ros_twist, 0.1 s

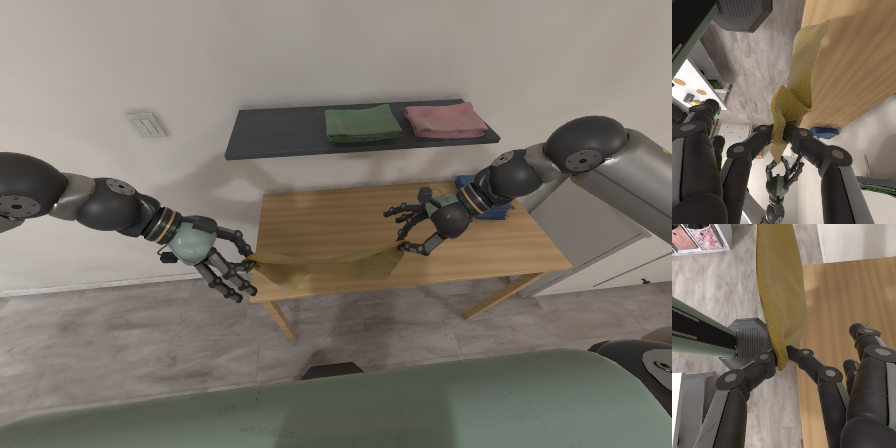R 389 -188 342, 1 61 -79, 100 -1 0, 0, tips 0 -9 145, 23 78 145, 0 7 148, -23 78 145. L 383 154 342, -1 -61 -79, 100 0 -1, 0, tips 0 7 144, 23 -78 145, 0 -5 148, -23 -78 145. Base. Head -6 52. Camera 130 -8 765, 61 -6 -79, -10 -99 0

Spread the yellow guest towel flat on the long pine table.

right_twist: {linear: {x: 0.000, y: 0.000, z: 0.000}, angular: {x: 0.00, y: 0.00, z: 0.00}}
right_gripper: {position: 0.000}
right_thumb: {thumb_x: 0.000, thumb_y: 0.000, thumb_z: 0.000}
right_index: {index_x: 0.000, index_y: 0.000, index_z: 0.000}
right_middle: {middle_x: 0.000, middle_y: 0.000, middle_z: 0.000}
right_ring: {ring_x: 0.000, ring_y: 0.000, ring_z: 0.000}
left_twist: {linear: {x: 0.000, y: 0.000, z: 0.000}, angular: {x: 0.00, y: 0.00, z: 0.00}}
left_gripper: {position: 0.000}
left_thumb: {thumb_x: 0.000, thumb_y: 0.000, thumb_z: 0.000}
left_index: {index_x: 0.000, index_y: 0.000, index_z: 0.000}
left_middle: {middle_x: 0.000, middle_y: 0.000, middle_z: 0.000}
left_ring: {ring_x: 0.000, ring_y: 0.000, ring_z: 0.000}
cmd_vel: {linear: {x: -0.005, y: 0.000}, angular: {z: 0.00}}
head: {pan: 0.00, tilt: 0.00}
